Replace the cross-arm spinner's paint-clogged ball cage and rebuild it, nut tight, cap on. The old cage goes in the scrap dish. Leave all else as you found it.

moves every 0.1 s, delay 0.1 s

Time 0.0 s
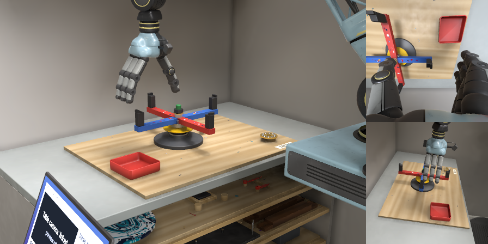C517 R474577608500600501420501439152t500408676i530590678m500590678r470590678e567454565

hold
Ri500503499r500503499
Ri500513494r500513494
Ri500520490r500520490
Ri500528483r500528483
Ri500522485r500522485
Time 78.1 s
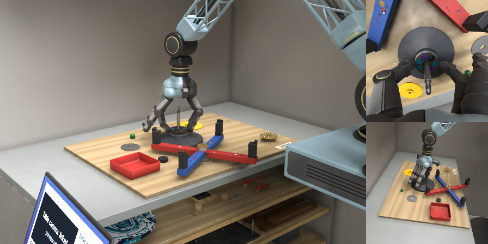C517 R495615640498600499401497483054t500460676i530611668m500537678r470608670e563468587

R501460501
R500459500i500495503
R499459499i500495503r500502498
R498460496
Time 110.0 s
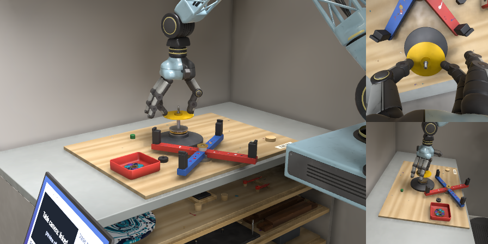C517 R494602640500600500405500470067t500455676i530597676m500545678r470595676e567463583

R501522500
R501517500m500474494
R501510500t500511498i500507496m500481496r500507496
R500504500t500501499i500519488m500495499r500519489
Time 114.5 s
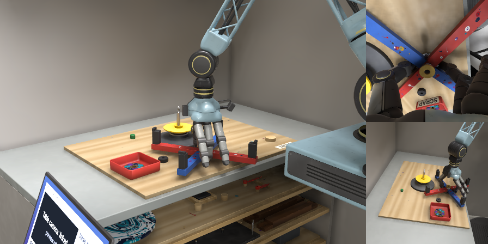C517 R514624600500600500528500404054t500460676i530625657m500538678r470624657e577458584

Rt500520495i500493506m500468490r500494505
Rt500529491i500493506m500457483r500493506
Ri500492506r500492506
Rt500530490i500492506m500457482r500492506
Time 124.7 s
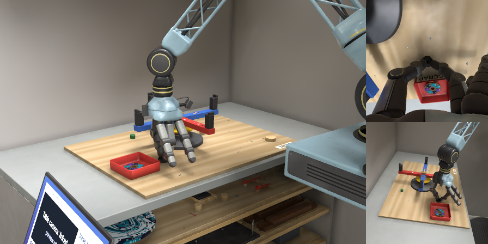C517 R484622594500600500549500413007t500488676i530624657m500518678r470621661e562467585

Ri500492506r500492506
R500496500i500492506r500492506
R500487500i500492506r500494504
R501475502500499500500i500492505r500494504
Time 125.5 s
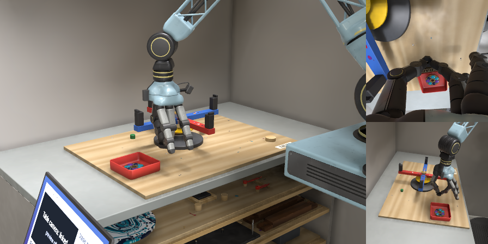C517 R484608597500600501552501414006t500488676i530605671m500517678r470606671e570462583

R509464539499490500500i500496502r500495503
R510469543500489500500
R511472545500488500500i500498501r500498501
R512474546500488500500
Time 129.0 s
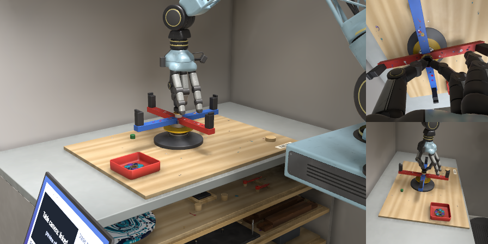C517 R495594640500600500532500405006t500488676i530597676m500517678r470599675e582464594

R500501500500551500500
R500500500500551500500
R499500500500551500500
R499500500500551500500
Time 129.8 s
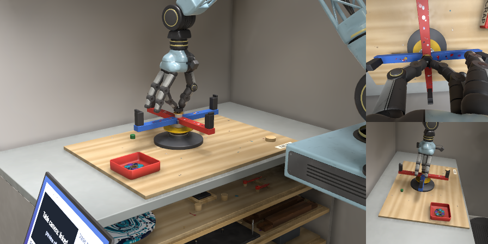C517 R495594640500600500411500455006t500488676i530597676m500517678r470599675e571460582

R499501500500551500500
R499501500500551500500
R499501500500551500500
R499501500500551500500
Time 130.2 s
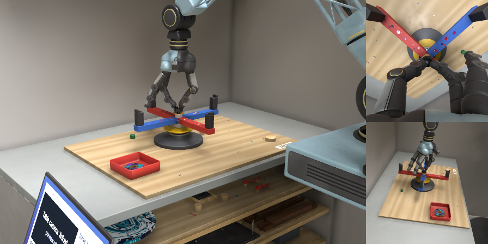C517 R495594640500600500403500524006t500487676i530597676m500517678r470599675e566460577

R499501500500552500500e484501483
R499501500500552500500
R499501500500551500500
R499501500500551499500
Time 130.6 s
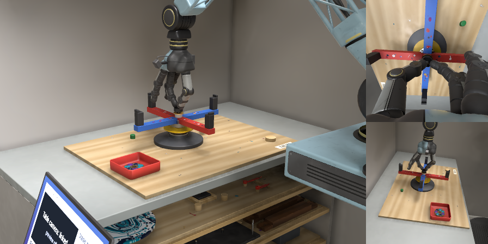C517 R494594640500600500443500582006t500487676i530597676m500517678r470599675e560461571

R499501500500551499500
R499501500500551500500
R499501500500551500500
R499501500500552500500
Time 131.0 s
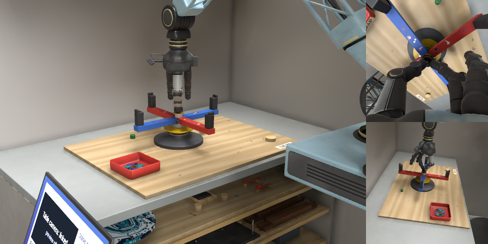C517 R494594640500600500510500599006t500487676i530597676m500517678r470599675e555462565

R499501500500552500500
R499501500500551500500
R498501500499551500500
R498501500499551500500
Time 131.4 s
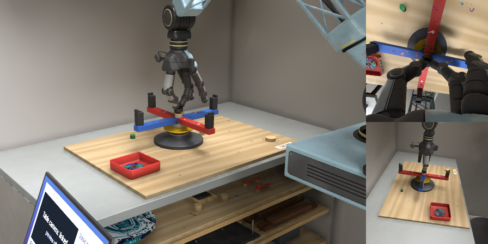C517 R495594641500600500573500568006t500487676i530597676m500517678r470599675e549464559

R499501500500551500500e481510483
R499501500500551500500
R498501500500549500500t500514493m500477489
R498501500499538500500t500506496i500507496m500484493r500506496
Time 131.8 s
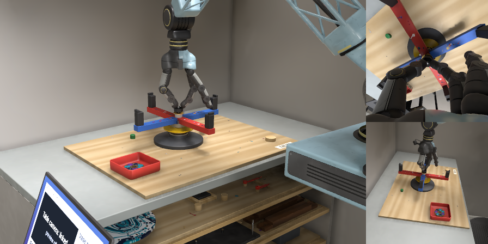C517 R495594641500600500600500504006t500488676i530597676m500517678r470599675e542467553

R498501499499523500500t500492499i500519488m500499497r500517489
R499500499500510500500t500482500i500520487m500509499r500519488
R499499499t500480502i500516489m500511500r500516489
Rt500486501i500512490m500511501r500511491
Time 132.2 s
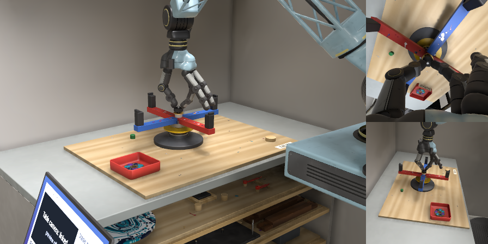C517 R494595641500600500594500466014t500483675i530612667m500520677r470613666e538470550

Rm500505501
R501500500t500498500m500501500
Rr500504496
hold
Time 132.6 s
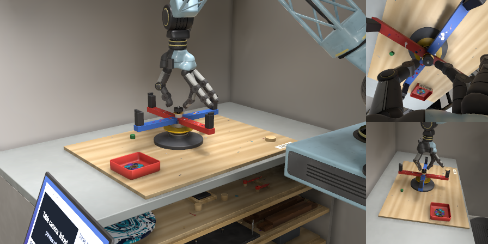C517 R494594640500600500594500466037t500469676i530624657m500529678r470621660e539469550

hold
hold
Rr500503497
R501501501
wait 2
Rr500503497
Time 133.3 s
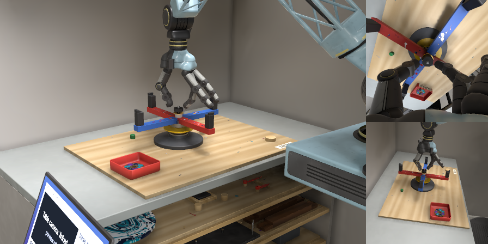C517 R495595641500600500594500466036t500469676i530624657m500529678r470621660e539469550

hold
R500499499500490500500
R500499499500472501500r500503497
R500499499500457501500
R501499500500451500500r500503497
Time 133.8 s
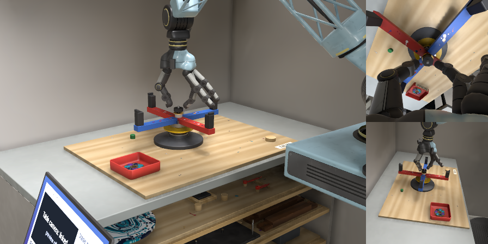C517 R494594640500600500598500482036t500469676i530624657m500529678r470619662e540468551

R500499500500450500500r500503497
R500500500500449500500r500506494
R501500501500450501500
R501500500500450501500
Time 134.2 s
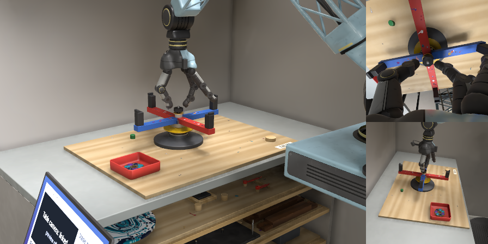C517 R494594640500600500587500549036t500469676i530624657m500529678r470617663e547465557

R500500499500450501500
R500499500500450500500
R501500500500450500500
R501502500500450500500
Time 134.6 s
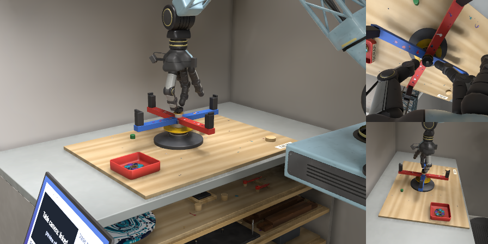C517 R494594640500600500535500594036t500469676i530624657m500529678r470619662e553462563

R501503500500450501500
R500502500500450501500
R500502501500449501500e511499512
R500503500500449500500
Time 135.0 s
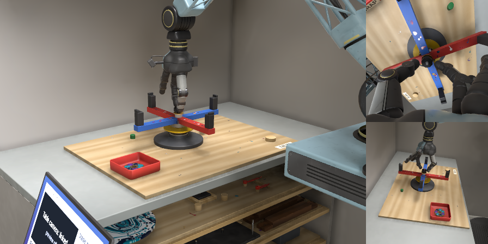C517 R494595640500600500467500594036t500469676i530624657m500529678r470619662e558461569

R501504500500449500500
R501503500500450500500
R501502501500450501500
R500503500500449501500
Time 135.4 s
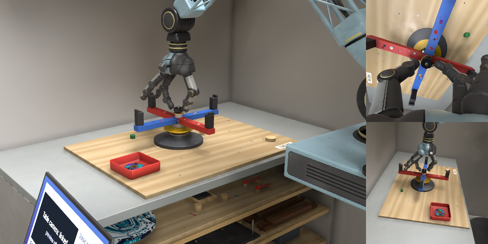C517 R494597640500600500413500550036t500469676i530624657m500529678r470619662e563461575

R500504500500449501500
R500503500500449500500
R500502500500450500500
R500503500500450500500
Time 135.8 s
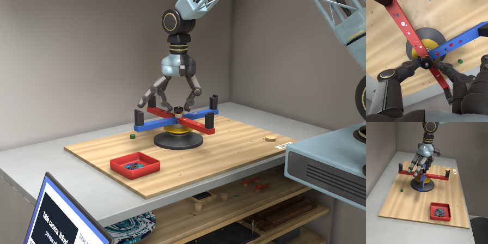C517 R494598640500600500402500481036t500469676i530624657m500529678r470619662e568462581

R501503500500449501500
R501501500500448501500
R500500500500448501500
R500500500500448500500
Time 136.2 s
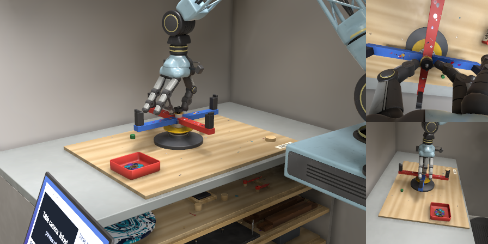C517 R494599640500600500438500421036t500469676i530624657m500529678r470619662e573463588

R500500500500448500500
R500500500500448500500
R500500500500451501500t500502500m500498500
R500500500500464500500t500505500m500495500
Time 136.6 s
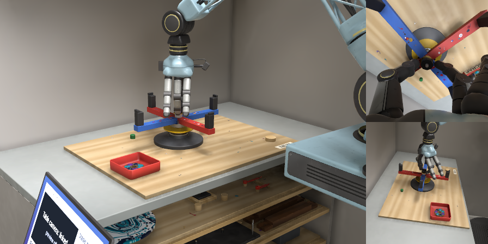C517 R494599640500600500506500400036t500469676i530624657m500529678r470619662e579465594

R501500500500478500500
R500499500500490500500t500505500m500495500
R500500500t500505500m500495500
Rt500501500m500499500
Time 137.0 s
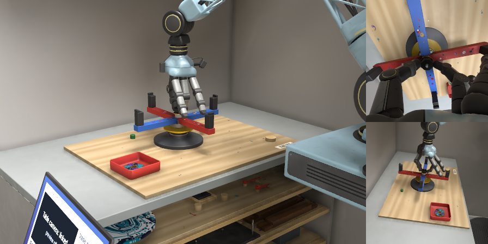C517 R494599640500600500542500409028t500473676i530624657m500525678r470619662e582466598

Rt500504499i500499502m500493498r500505496
Rt500508497i500496504m500486495r500501499
Rt500511496i500493506m500482493r500496503
Ri500493506r500492506
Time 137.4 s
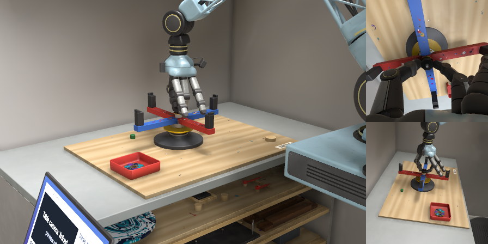C517 R494599640500600500542500409025t500475676i530624658m500523678r470620661e582466598

R500500500500513500500t500511496i500492506m500482494r500493505
R500499500500532500500i500492506r500497502
R500499500500547500500i500492506r500499500
R500500500500552500500i500492505
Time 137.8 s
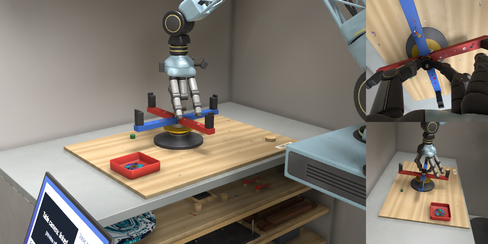C517 R494599640500600500524500403024t500476675i530614665m500523678r470607671e580466596

R499500500500552500500i500492505
R499499500500552499500i500492505r500504497
R499499500500552499500i500492504e483495481
R499500500500552500500
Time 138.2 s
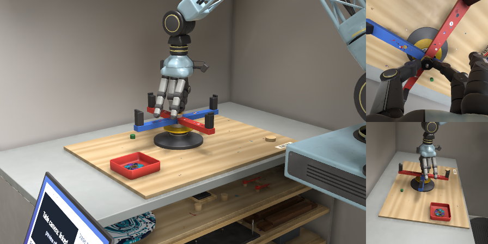C517 R494599640500600500454500411024t500475675i530605672m500523678r470602674e575463590

R500500500500551500500
R500500500500551500500i500495502m500483494
R499500500500552499500
R499499500500552499500
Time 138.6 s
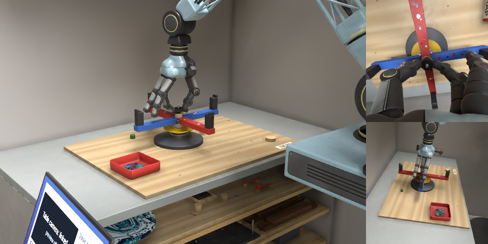C517 R495599640500600500407499463024t500475675i530598675m500522678r470602674e569462583

R499500500500552499500
R499500500500552500500
R500500500500552500500
R500500500500551500500
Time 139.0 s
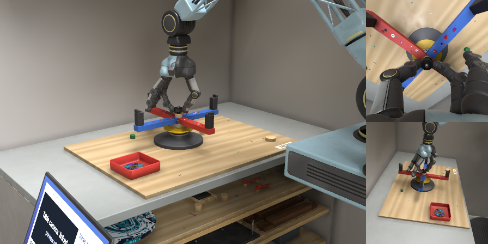C517 R494599640500600500406500534024t500475675i530595676m500522678r470602674e564462577

R499500500500551499500
R499500500500552499500
R499500500500552500500e483503482
R499500500500552500500
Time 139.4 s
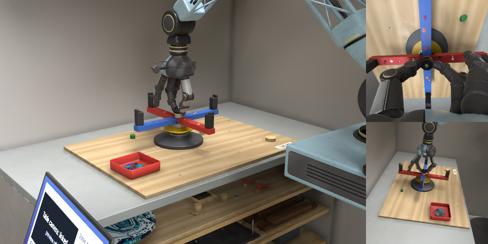C517 R494599640500600500452500588024t500475675i530595676m500522678r470602674e558462571

R499500499500551500500
R499500500500552500500
R499500500500552500500
R499500499499552500500
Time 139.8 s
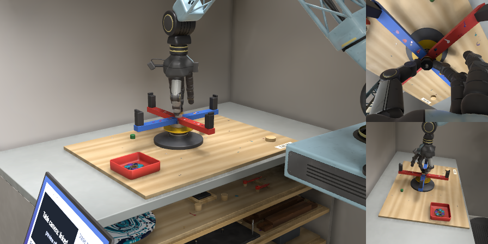C517 R495599640500600500522500598024t500475675i530595676m500522678r470602674e552464565

R499500499499551500500
R499500499499551500500
R498500499500552499500
R498500500500552499500
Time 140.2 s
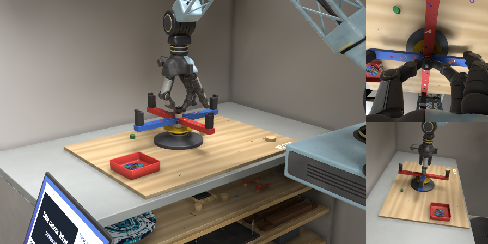C517 R495599640499600500581500559024t500475675i530595676m500523678r470602674e546466559

R499500500500552500500
R499500500499551500500t500509497m500484494r500506497e482511483
R499500499499542500500t500504499m500492498r500503499
R498500500500527500500t500499500m500499500r500499500
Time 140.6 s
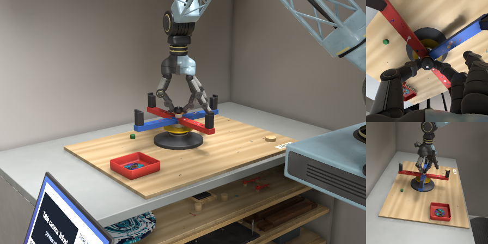C517 R495599640500600500600500491024t500476675i530595676m500523678r470603674e539470552

R499500499500499500500m500499500
R500501499500471500500m500499500
R500501500500453500500t500498500m500500499
R501500501500448501500t500497500i500505497m500501499r500509495
